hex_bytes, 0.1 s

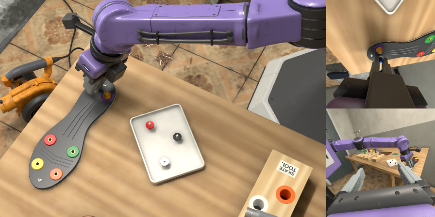R -13 760 904, 20 7 -98, -98 0 -20, 94. L -175 949 591, -34 94 -1, -65 -24 -72, 11. Camera 1738, -3 87 49, 100 3 0

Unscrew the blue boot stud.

8008008008008008000007FC7FB8058087FD565FFF
